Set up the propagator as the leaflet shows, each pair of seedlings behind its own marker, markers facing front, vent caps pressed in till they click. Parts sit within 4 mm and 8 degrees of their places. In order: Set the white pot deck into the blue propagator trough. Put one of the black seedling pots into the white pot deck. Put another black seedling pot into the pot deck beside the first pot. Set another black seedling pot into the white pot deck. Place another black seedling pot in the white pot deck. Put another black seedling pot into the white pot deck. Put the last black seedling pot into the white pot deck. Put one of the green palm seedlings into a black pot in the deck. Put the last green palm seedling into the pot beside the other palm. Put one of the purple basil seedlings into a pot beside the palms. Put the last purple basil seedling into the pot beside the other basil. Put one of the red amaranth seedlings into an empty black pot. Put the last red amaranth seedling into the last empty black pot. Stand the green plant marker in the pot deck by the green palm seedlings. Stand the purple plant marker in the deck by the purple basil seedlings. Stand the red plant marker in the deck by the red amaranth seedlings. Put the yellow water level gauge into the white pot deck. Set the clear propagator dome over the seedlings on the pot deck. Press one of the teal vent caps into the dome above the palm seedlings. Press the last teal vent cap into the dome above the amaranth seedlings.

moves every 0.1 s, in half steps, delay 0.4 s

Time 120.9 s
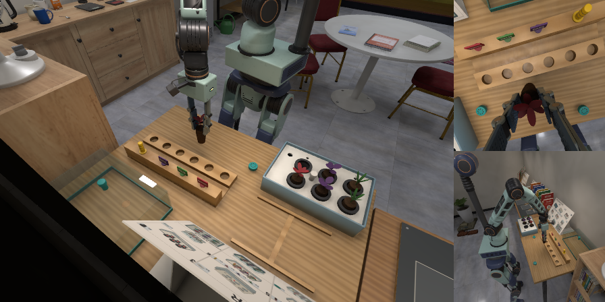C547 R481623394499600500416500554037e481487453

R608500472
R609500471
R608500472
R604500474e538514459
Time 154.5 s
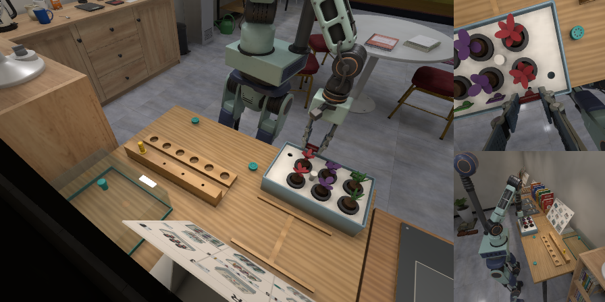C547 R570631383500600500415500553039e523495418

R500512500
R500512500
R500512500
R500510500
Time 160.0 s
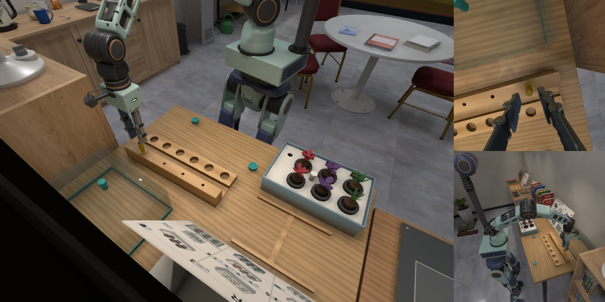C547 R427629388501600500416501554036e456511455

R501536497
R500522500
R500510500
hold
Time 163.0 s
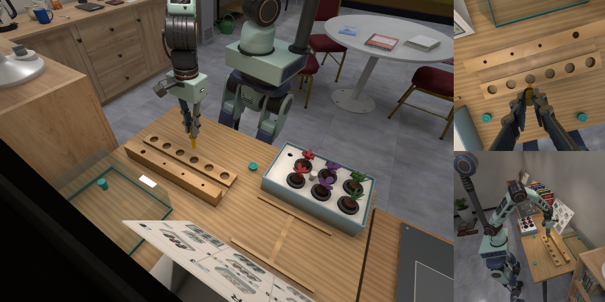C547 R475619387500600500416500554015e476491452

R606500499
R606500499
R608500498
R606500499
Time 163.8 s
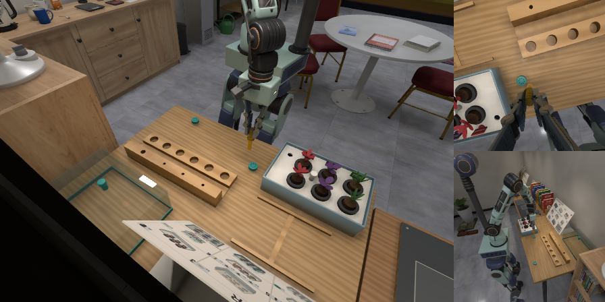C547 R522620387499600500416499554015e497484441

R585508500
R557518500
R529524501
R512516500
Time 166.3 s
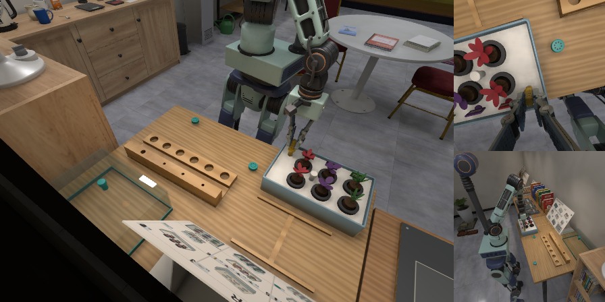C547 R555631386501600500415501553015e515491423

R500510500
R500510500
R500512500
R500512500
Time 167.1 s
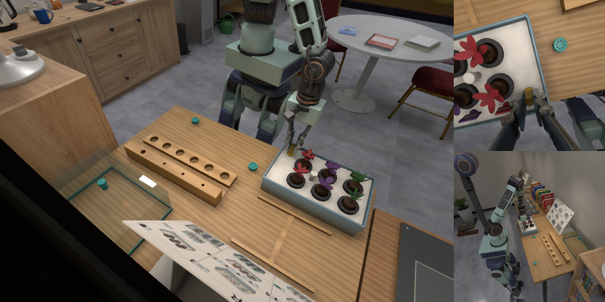C547 R555636386501600499415501553015e517494420

hold
hold
R500476500
R496450498e477476531
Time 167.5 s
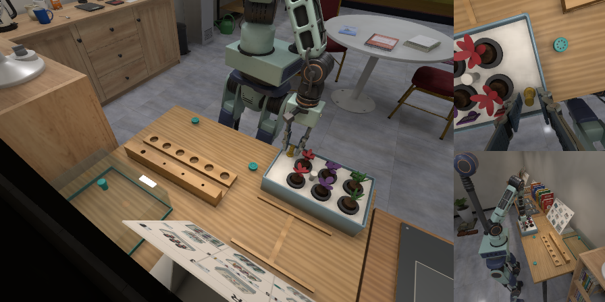C547 R555637386501600499415501553032e517495419

R476436492e463470542
R450438484498502501512e458470546
R426460476e454482536
R407484469498500501500e451496524
R399498467499500503500e451504517
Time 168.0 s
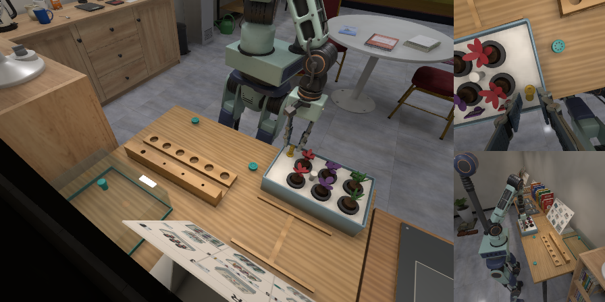C547 R555630386501600499415501553032e515492422

R396498467498500504500e453506516
R399498467e455508515
R397498468497502502500e456510513
R396498467495502503500e456512513
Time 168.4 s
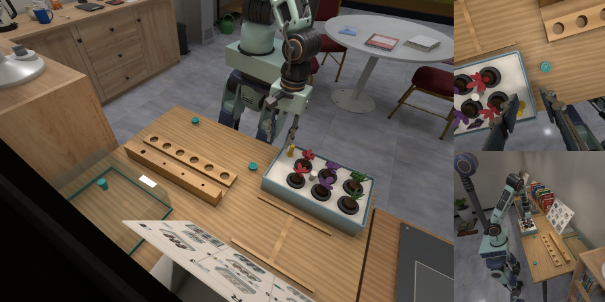C547 R538623380500600498415501553044e505488431

R401496468496500505500e459514510
R401496468498500504500
R400498466498500504500
R399498467497502502500
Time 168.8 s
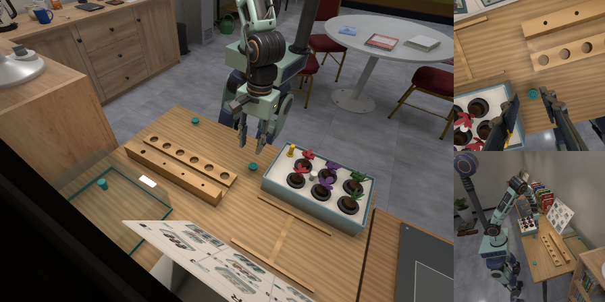C547 R515623373499600496416501554044e495490434

R400496469495502503500
R400498469
R399498467498500504500
R399498467496500505500e461534501
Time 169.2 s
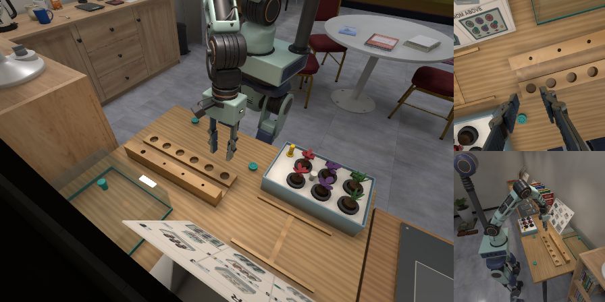C547 R493622366497600494416501554044e485494436

R401496468
R401496468495502503500
R399498467
R401498468498500504500
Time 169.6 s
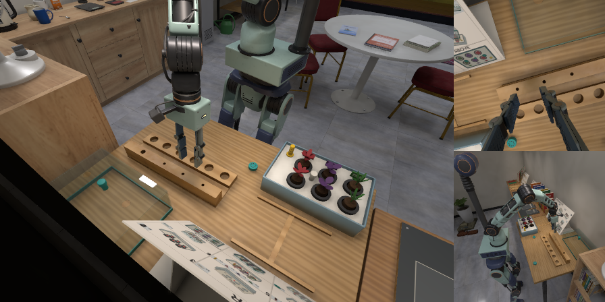C547 R471621359496600492416501554044e477500436

R401498468496500505500
R401496468
R399496467495502503500
R407498469e480562480
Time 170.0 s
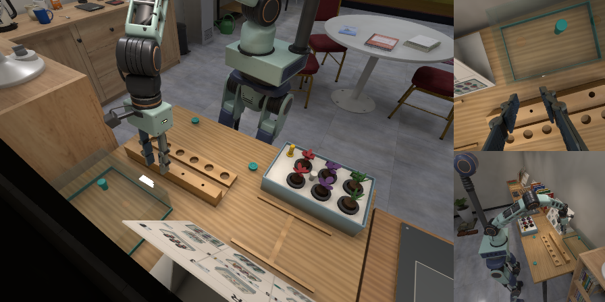C547 R449621352494599490416501555044e468509436

R419498473498500504500e486562478
R439498479498500504500
R463500486
R481500493
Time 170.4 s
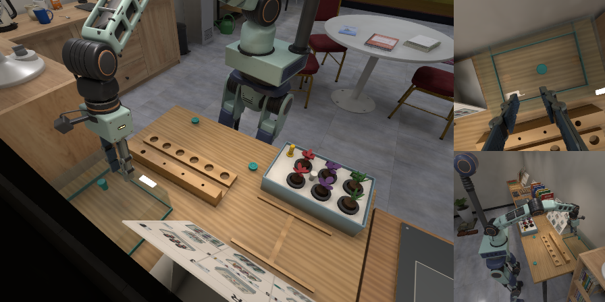C547 R427620344493599487417501555044e463521432

hold
hold
hold
R500520500498500501500
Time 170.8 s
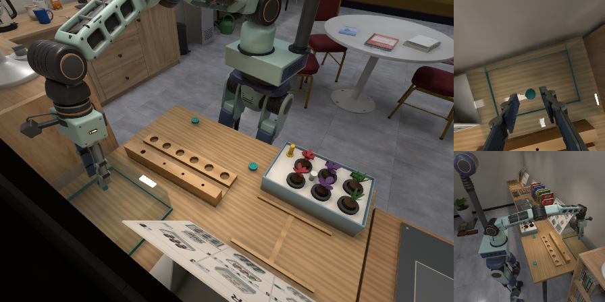C547 R416620341492599486417501555044e461532427

R500538500
R500542500
R501532497499500503500
R502522499
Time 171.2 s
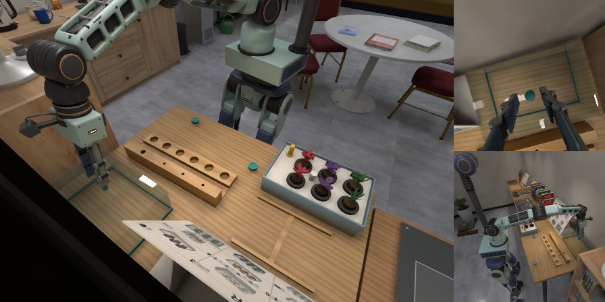C547 R416620340491599486417500555044e461533427

R500510500500500500500
hold
R500500500
hold
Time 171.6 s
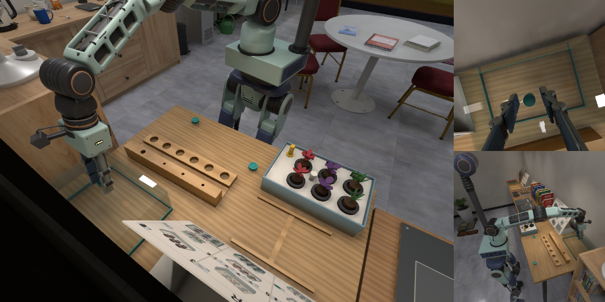C547 R416628340490598486417500555044e460535426

R500500500500500500468
R500500500
hold
hold
hold
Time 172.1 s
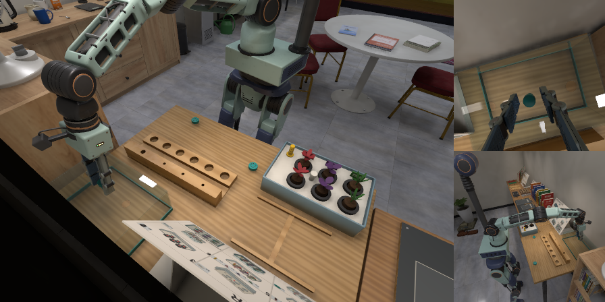C547 R416629340491599486417500555044e460536426

hold
hold
hold
R500474500
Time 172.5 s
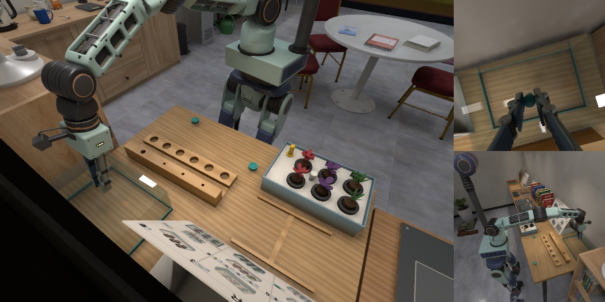C547 R416629340491599486417500555021e460536426

R500444500
R500410500
R503392501
R500386500
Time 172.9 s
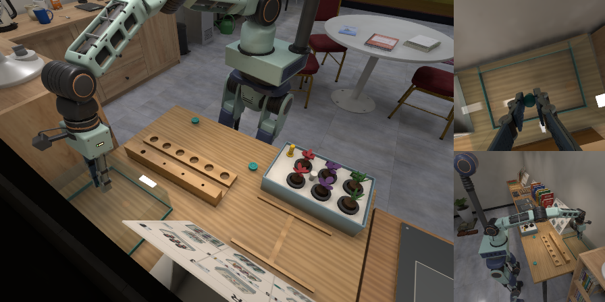C547 R416629341491599486417500555020e460536426

R502390503e514462510
R515408524e504444533
R529428546
R542458570
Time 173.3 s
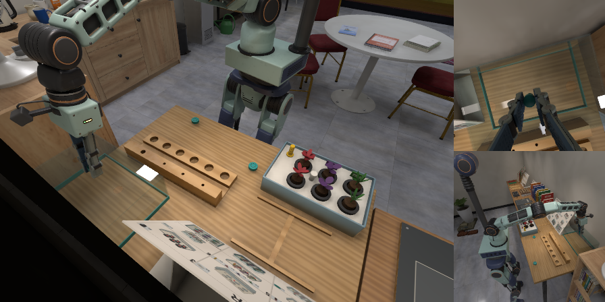C547 R416610341491599486417500555020e462528428

R555484586
R561498592
R566498586
R578498571e536440560
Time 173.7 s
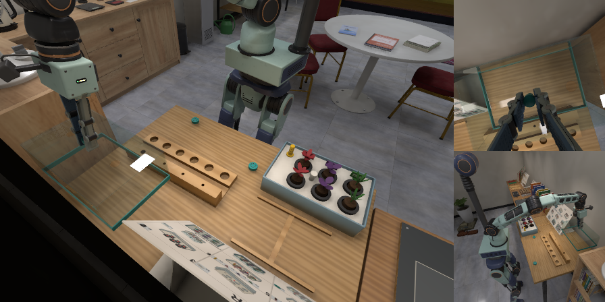C547 R420592347490598485417500555020e464516435

R590498556
R600498541502498499500
R605496528
R610498513
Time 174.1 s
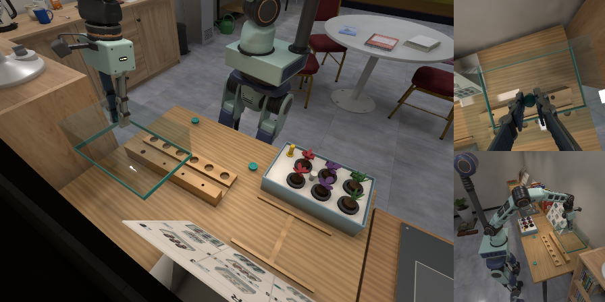C547 R434592366490598485417500555020e469496453

R606498503
R610498494
R608496491502498499500e536486489
R610498487
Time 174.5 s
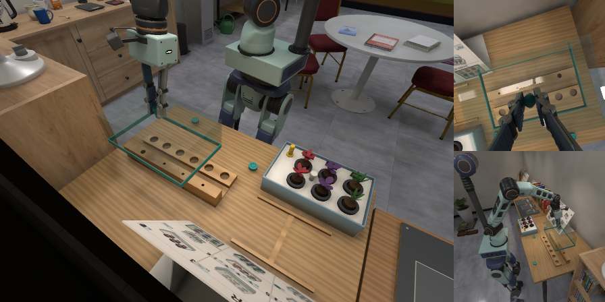C547 R456592375489598485416500555020e481484461

R606498485
R606498485
R606498485
R606498485
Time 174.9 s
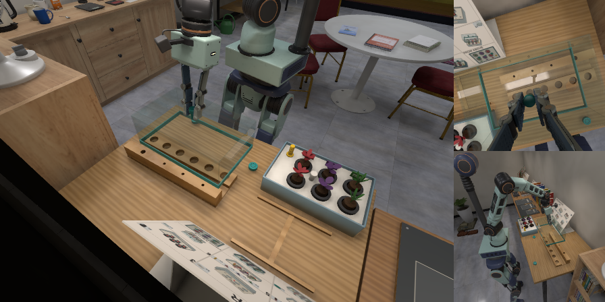C547 R479592374489598486416499555020e491479460

R606496485
R607496486e519504471
R609498485499498498500e519508467
R608498483
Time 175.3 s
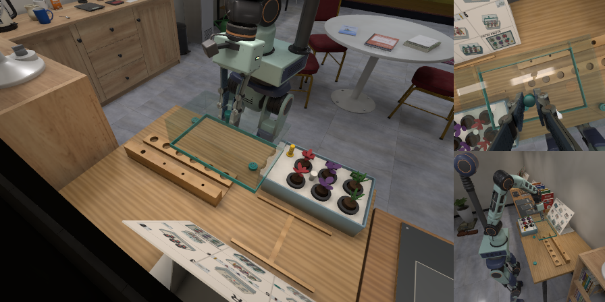C547 R503592370489598486416499555020e500477455

R611498484
R607498486
R607498486501498497500
R608498483
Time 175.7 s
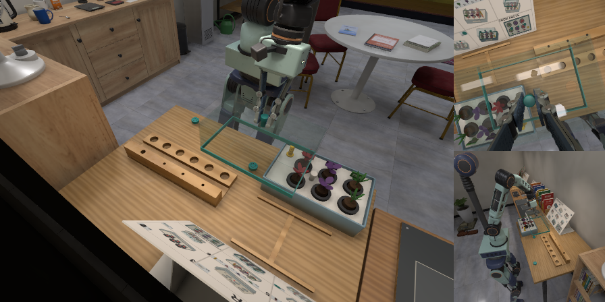C547 R526592367489598486416498554020e505478449

R608498483
R603500487e534522457
R588500489e530522462
R563506491
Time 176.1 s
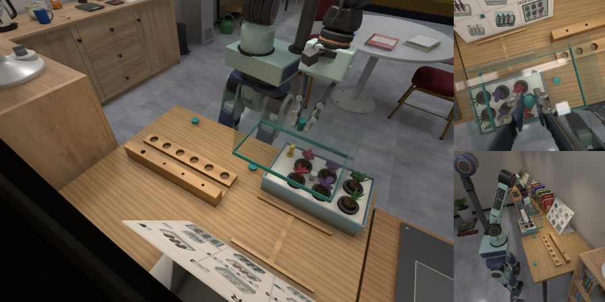C547 R550592364489599487416498554020e513481439

R539510494499498498500
R518506498
hold
hold
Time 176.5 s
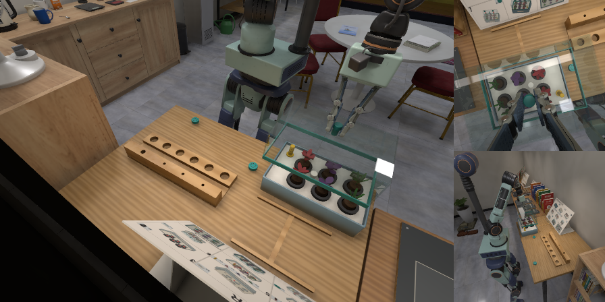C547 R570592361489598486416498554020e521486429

hold
R500502500498500501500
R500508500
R501520502
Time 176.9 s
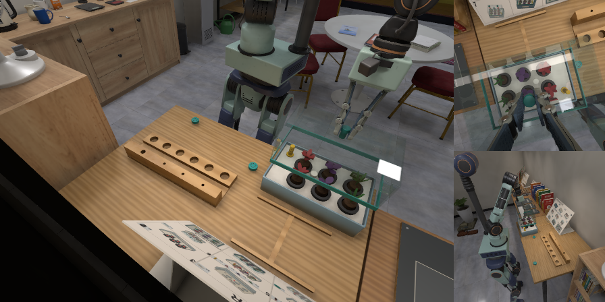C547 R574594360490598486415499553020e524488426

R501532502
R500540500
R498542501
R498544501
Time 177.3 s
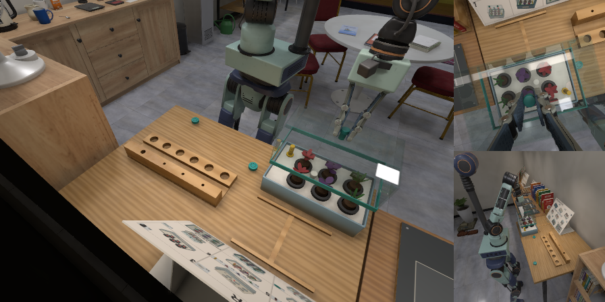C547 R574595360490598485415499553020e524488426

R501544502
R500538500
R500528500
R500516500
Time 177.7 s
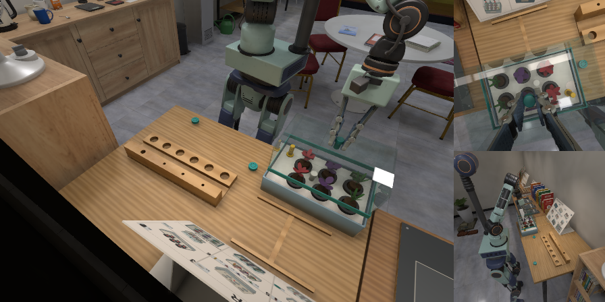C547 R574605360489598485416499553020e525491422

R501506502
hold
hold
R500502500500500500517
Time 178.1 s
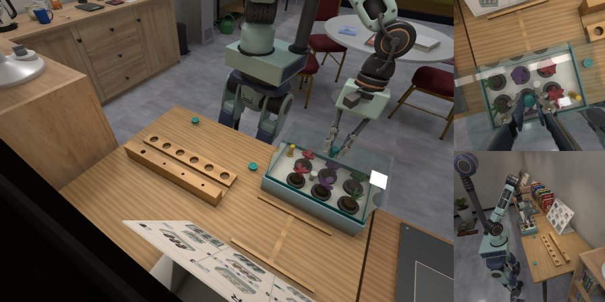C547 R574613360490598485415499553020e527494419

Re493502497
hold
hold
hold
hold
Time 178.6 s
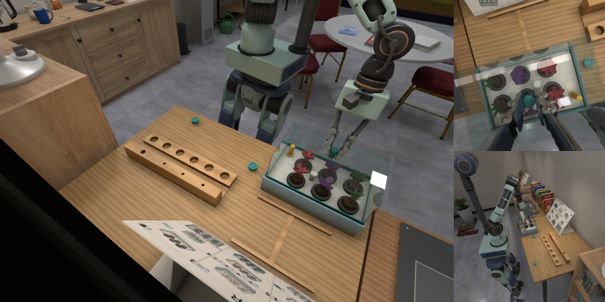C547 R574613360490598485415499553021e527494418

R498474501
R495450503
R479442511502500499500
R455454519503500498512
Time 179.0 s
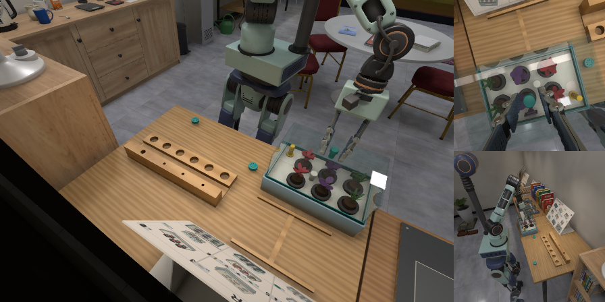C547 R574614360490598485415499553038e526495418

R431484530507500496500
R414510536508500495500e443482534
R407524540508500495500e439488531
R405526541508500495500
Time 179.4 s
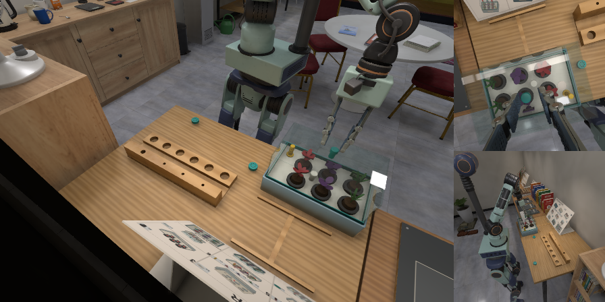C547 R571604362490598485415499553038e524490423

R407526540508500495500
R405528541511500495500
R408530542511500495500
R411536540510500496500e445510518
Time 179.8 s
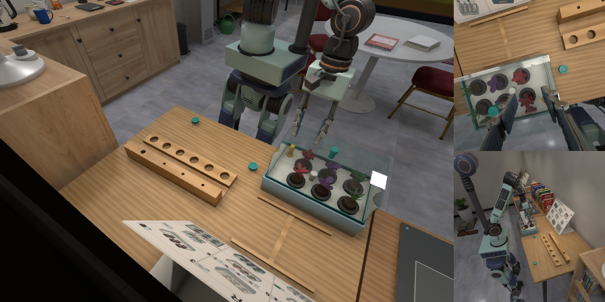C547 R552606370494599490415500553050e513485431

R436558529505502497500
R457582518503502498500
R481596507503500501500
R497600502
